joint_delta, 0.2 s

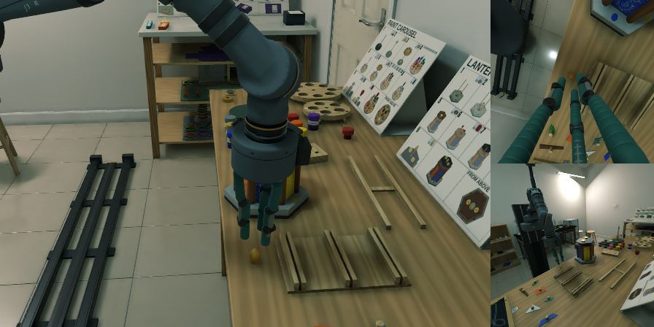R joints 1 12 64 72 -4 57 -9, 660 -58 889, -3 16 -99, 46 88 13, 28. Torso joints 850. Base. Camera 569 -766 1360, 9 90 -43, 100 -10 0

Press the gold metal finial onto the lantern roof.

R489492515476446512553500 B500500500
